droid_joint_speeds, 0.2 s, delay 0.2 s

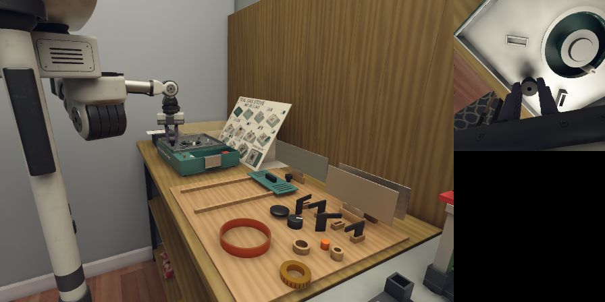R joints -102 102 90 113 78 85 -71, 561 317 945, 0 -1 -100, 87 -50 0, 25. Torso joints 638. Base. Camera 139 -685 1217, 56 78 -29, 81 -58 1

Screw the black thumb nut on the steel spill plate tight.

[0.01, -0.09, -0.06, 0.01, 0.07, 0.10, 1.98, 1.00, 0.000, 0.000, 0.000, 0.00]
